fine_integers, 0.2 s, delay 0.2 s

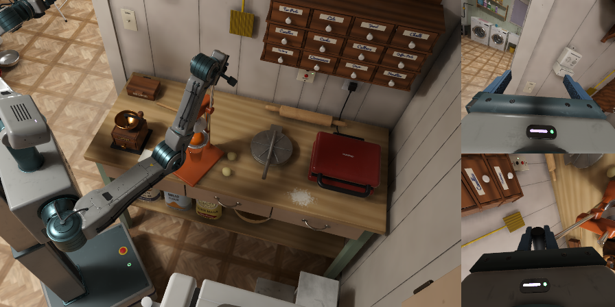R 764 2 546, 62 45 -65, -60 -26 -76, 24. L 341 553 648, 83 56 -7, 55 -76 34, 110. Camera 209 -903 1517, 33 48 -82, 86 -51 5
76447,186,54628,-19737,11934,-4117,2383,34061,55264,64799,-19474,-9946,-20205,11000

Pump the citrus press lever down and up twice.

69988,-2422,54583,-18288,10731,-5096,0,34106,55296,64776,-19462,-9931,-20216,11000
